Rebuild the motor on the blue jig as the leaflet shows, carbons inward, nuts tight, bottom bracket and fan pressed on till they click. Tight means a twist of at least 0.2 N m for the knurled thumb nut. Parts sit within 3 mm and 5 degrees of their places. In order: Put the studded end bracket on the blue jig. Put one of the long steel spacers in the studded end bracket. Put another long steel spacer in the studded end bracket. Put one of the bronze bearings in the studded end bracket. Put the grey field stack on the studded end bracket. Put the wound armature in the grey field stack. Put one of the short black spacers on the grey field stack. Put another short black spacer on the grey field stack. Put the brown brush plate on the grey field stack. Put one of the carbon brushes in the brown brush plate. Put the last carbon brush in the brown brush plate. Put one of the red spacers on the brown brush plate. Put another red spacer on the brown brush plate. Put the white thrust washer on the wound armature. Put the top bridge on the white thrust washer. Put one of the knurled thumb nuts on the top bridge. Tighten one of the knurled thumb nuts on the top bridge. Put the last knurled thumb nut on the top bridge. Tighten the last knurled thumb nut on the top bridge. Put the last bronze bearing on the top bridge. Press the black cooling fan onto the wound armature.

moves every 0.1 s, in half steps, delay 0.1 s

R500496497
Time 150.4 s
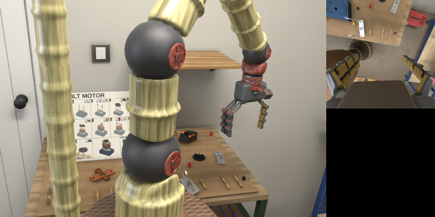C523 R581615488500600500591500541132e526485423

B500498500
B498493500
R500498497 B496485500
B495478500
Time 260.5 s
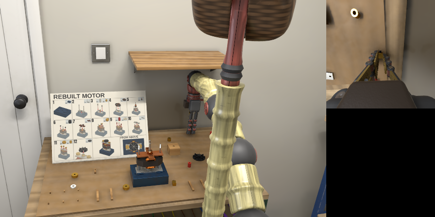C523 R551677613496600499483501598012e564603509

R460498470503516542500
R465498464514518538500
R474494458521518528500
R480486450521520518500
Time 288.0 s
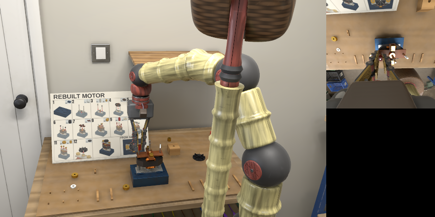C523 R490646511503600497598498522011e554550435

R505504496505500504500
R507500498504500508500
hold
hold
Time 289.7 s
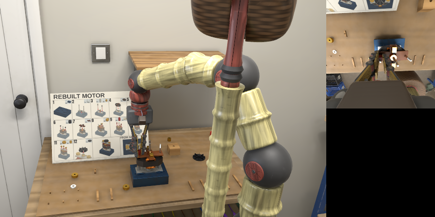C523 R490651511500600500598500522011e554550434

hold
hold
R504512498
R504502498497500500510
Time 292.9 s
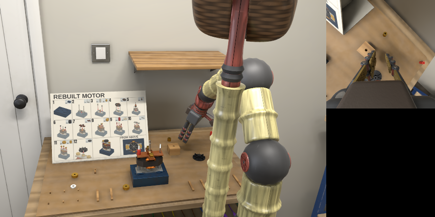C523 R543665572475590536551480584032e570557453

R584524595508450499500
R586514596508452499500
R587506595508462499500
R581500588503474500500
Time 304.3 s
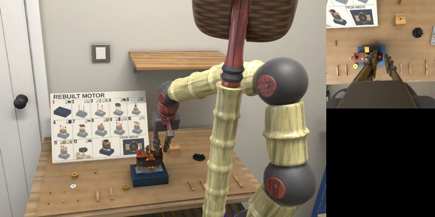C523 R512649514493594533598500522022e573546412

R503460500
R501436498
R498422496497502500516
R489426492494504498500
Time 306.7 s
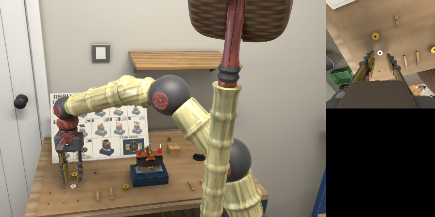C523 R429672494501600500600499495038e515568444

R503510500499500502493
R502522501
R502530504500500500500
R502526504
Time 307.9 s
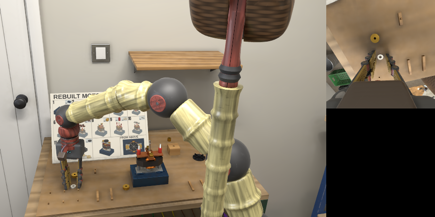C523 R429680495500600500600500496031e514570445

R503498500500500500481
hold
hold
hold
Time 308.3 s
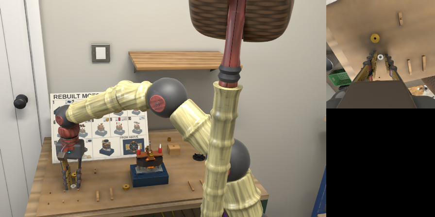C523 R429680495500600500600500496018e514570445

hold
hold
R504494498500500500492
R512482501
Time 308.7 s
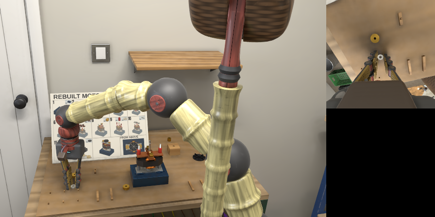C523 R429680495500600500600500496017e514570445

R524464505
R550442513
R576428519
R592418524500498500500
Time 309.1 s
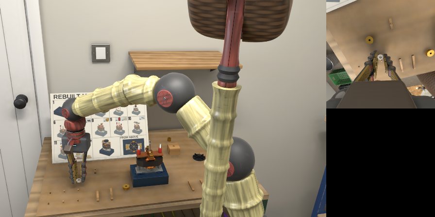C523 R437672497499600500600501496017e519566444

R600416527500494497500
R602418526500490497500
R601420528500486497500
R604420528500484497500
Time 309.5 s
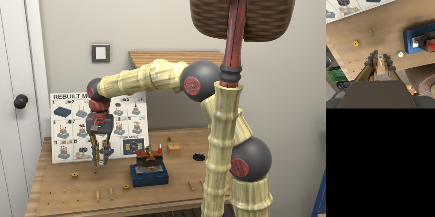C523 R458655502499600500600501501017e535556440

R606420529500484497500
R607424530501486498500
R608428533501486498500
R605436533500486497500
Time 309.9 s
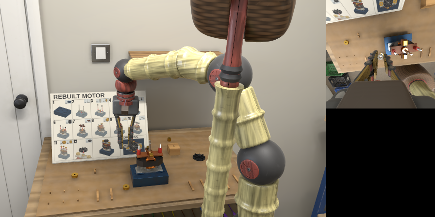C523 R483637509499600500599501514017e554548433

R598448533500486497500
R574464525500490497500
R550474517500494497500
R524486508
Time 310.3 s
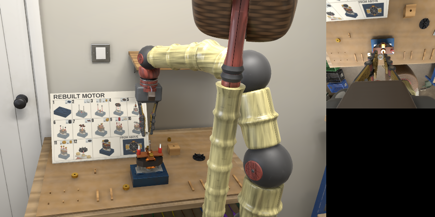C523 R499628514500600500598500521017e560546430

hold
R503498500
hold
R504498498
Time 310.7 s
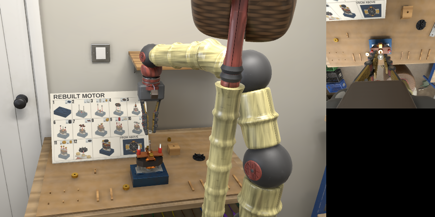C523 R500628515500600500598500521017e560546430

R505508496
R506520492
R506526489
R506524489
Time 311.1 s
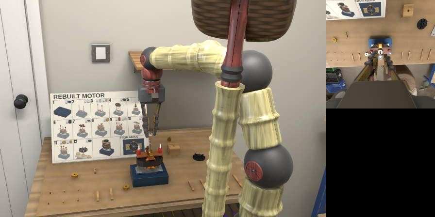C523 R501631514500600500598500521017e560546429

R505520494
R504516498
hold
hold
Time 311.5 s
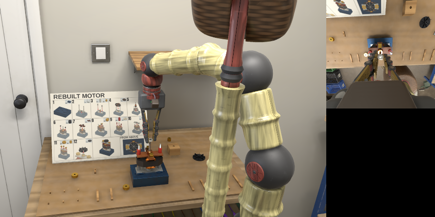C523 R501636513500600500598500521017e560547429

hold
hold
R503506500
R503516500
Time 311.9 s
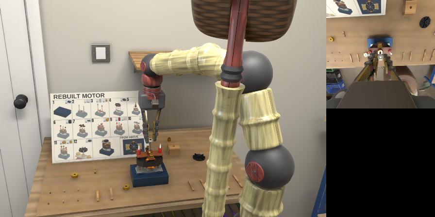C523 R501636513500600500598500521017e561547429

R503518500
R503512500
R504506498
hold
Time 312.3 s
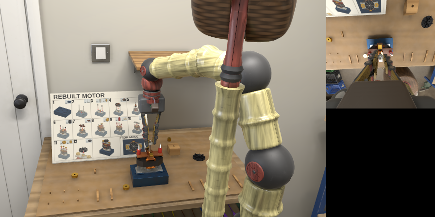C523 R501640513500600500598500521017e560547430

hold
hold
R501508498
R501518498
R503524500
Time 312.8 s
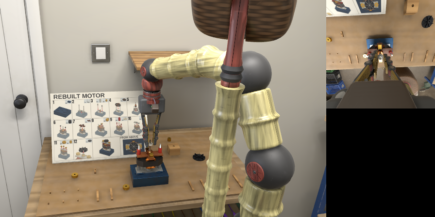C523 R501642513500600500598500521017e560547430

R503522500
R504518498
R503512500
R503504500
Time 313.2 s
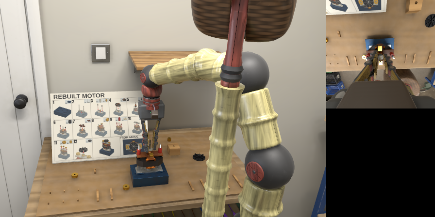C523 R501647513500600500598500521017e559548431

hold
hold
R504500498500500500510
hold
R504498498
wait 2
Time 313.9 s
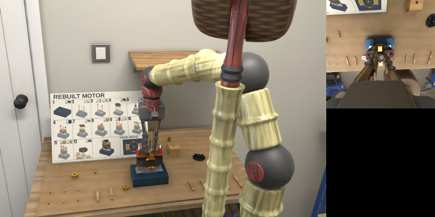C523 R501647513500600500598500521017e559548431

hold
hold
hold
R503486500
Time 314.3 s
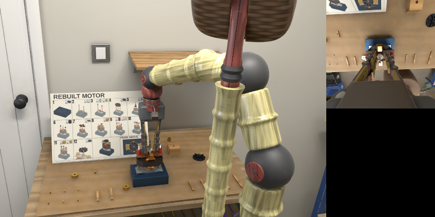C523 R501647513500600500598500521027e559548431

R503470500
R503448500
R504432501500498500500
R510432503500494500500
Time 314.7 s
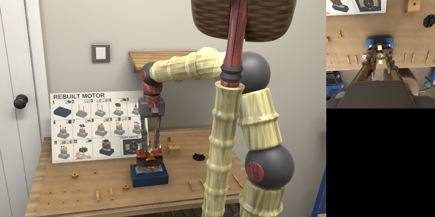C523 R501642513500600500598500521027e560547430

R520452507500490500500
R538464519500480500516
R565472533498470499500
R589486549500460500500
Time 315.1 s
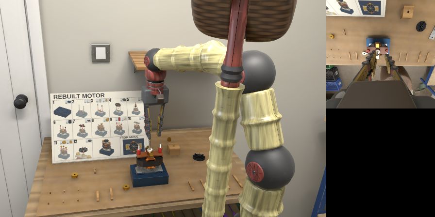C523 R505631515500600500595500530027e562546428

R603510556500454500500
R607532557500450500500
R603552556501448498500
R599566554501448498500
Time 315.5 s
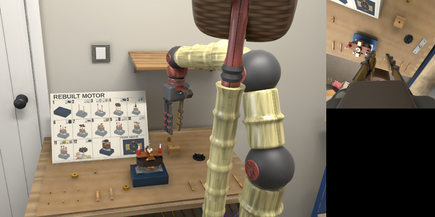C523 R526632526499600499581501559036e566546431

R598570553501448498500
R598570553501448498500
R599570554503448500500
R599566554503450500500
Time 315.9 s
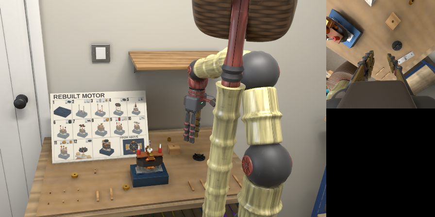C523 R547647537500600499552501585043e568549440

R601564555503450500500
R598562553501450498500
R591560548502452497500
R575548541504464498500
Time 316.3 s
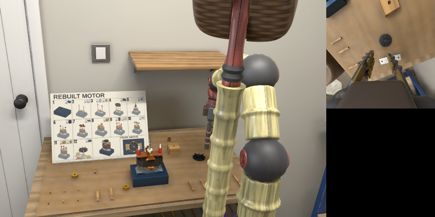C523 R569661549499600499517501599043e573554452

R551532528503480500500
R528518516501490498500
R509506504
R500498500
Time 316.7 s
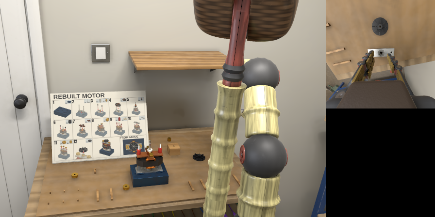C523 R581670555499600499498501600043e577558460

hold
hold
hold
hold
R495498496
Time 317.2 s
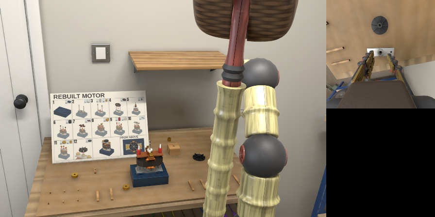C523 R581670556500600500498500600043e576558460

hold
R497496498
hold
hold
R497510498500500500493
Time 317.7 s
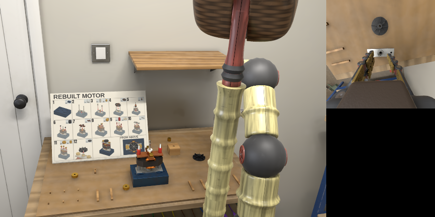C523 R581670556500600500498500600043e576558460

R497522498
R497530498
R498528499
R498522496
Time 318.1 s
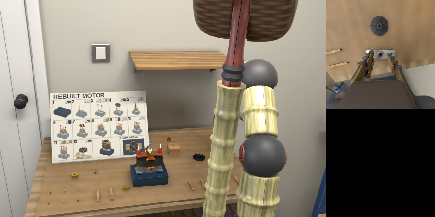C523 R580674556500600499498501600043e576559462

R500516497
hold
hold
hold
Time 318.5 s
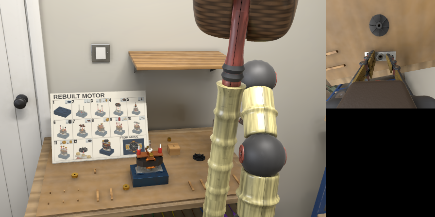C523 R580678556500600500498500600036e576560463

R500498497500500500480
hold
hold
hold
hold
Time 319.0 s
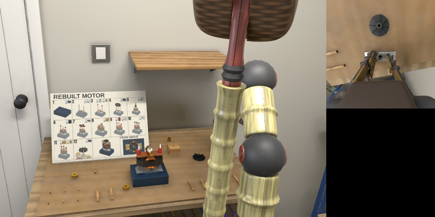C523 R580678556500600500498500600027e576560463

R500498497
hold
hold
R498496496500500500490
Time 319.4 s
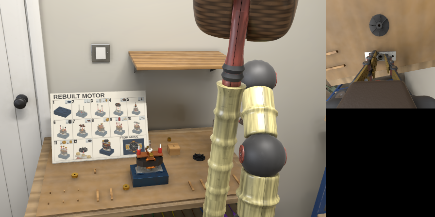C523 R580678556500600500498500600024e576560463

R490482493
R477466488
R451446476
R427434463500504500500
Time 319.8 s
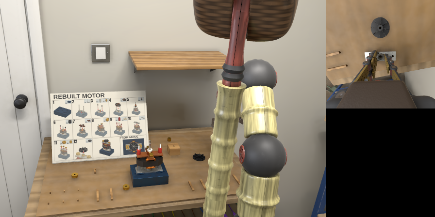C523 R577674554500600500498500600024e574557459

R411426456500524500500
R403426450500544500500
R400424450499556502500
R400426450499560502500
